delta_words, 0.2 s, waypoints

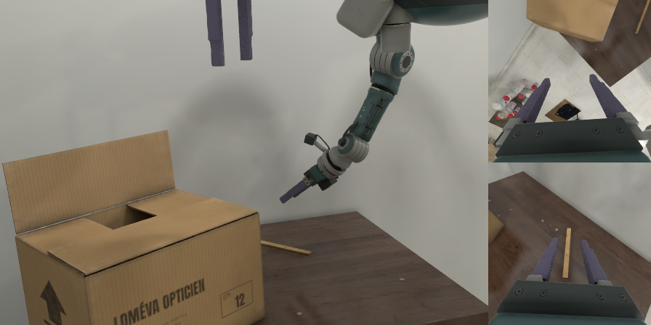R 95 436 1381, -63 62 47, 60 0 80, 44. L -20 43 857, -1 100 2, 45 -2 89, 80. Camera 590, -1 24 97, 100 6 0

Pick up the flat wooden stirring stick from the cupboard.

R down 27 tipaway 0 L down 28
